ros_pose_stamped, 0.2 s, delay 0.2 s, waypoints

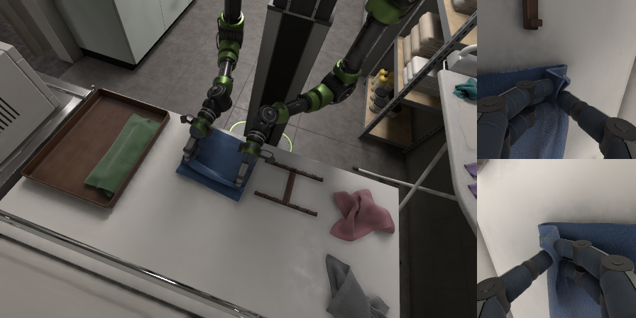R 515 -202 897, 68 -12 -73, -72 12 -69, 1, tips 0 -12 146, 12 6 147, -12 7 147. L 541 -4 896, 69 -3 -73, 73 -4 69, 2, tips 0 8 145, 12 -11 147, -12 -10 147. Base. Camera 862 32 1628, -48 -8 -87, -32 94 9
right_pose: {position: {x: 0.5146, y: -0.2020, z: 0.8967}, orientation: {x: -0.599, y: 0.711, z: -0.283, w: 0.236}}
right_gripper: {position: 0.0011}
right_thumb: {thumb_x: 0.0000, thumb_y: -0.0116, thumb_z: 0.1458}
right_index: {index_x: 0.0115, index_y: 0.0058, index_z: 0.1465}
right_middle: {middle_x: -0.0115, middle_y: 0.0073, middle_z: 0.1469}
left_pose: {position: {x: 0.5407, y: -0.0040, z: 0.8957}, orientation: {x: 0.674, y: 0.640, z: 0.256, w: 0.266}}
left_gripper: {position: 0.0015}
left_thumb: {thumb_x: 0.0000, thumb_y: 0.0083, thumb_z: 0.1455}
left_index: {index_x: 0.0115, index_y: -0.0110, index_z: 0.1472}
left_middle: {middle_x: -0.0115, middle_y: -0.0097, middle_z: 0.1470}
base: {forward: 0.0000, left: 0.0000, turn_left: 0.000}

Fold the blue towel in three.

right_pose: {position: {x: 0.5168, y: -0.2022, z: 0.8991}, orientation: {x: -0.596, y: 0.709, z: -0.287, w: 0.242}}
right_gripper: {position: 0.0000}
right_thumb: {thumb_x: 0.0000, thumb_y: 0.0049, thumb_z: 0.1381}
right_index: {index_x: 0.0115, index_y: -0.0066, index_z: 0.1409}
right_middle: {middle_x: -0.0115, middle_y: -0.0057, middle_z: 0.1412}
left_pose: {position: {x: 0.5439, y: -0.0041, z: 0.8982}, orientation: {x: 0.671, y: 0.639, z: 0.260, w: 0.271}}
left_gripper: {position: 0.0000}
left_thumb: {thumb_x: 0.0000, thumb_y: -0.0074, thumb_z: 0.1380}
left_index: {index_x: 0.0115, index_y: 0.0027, index_z: 0.1414}
left_middle: {middle_x: -0.0115, middle_y: 0.0035, middle_z: 0.1415}
